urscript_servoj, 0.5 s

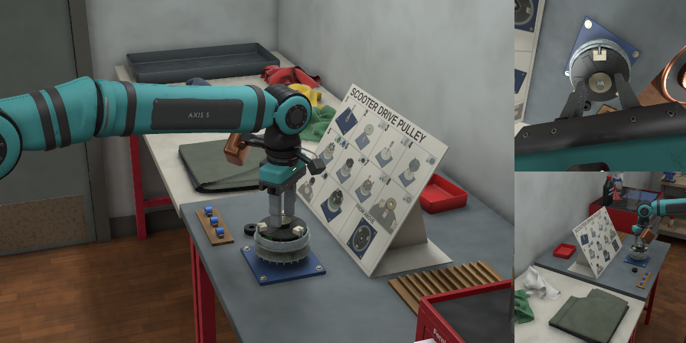R joints 6 9 91 0 79 -119, 750 -69 113, 0 0 -100, -92 -40 0, 46. Base. Camera -27 -1053 786, 53 74 -42, 81 -59 -1
servoj([0.0991, 0.1656, 1.5950, -0.0018, 1.3808, -2.0764])
rq_move(149)
set_base([0.000, 0.000, 0.0000])

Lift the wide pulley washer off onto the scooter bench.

rq_move(255)
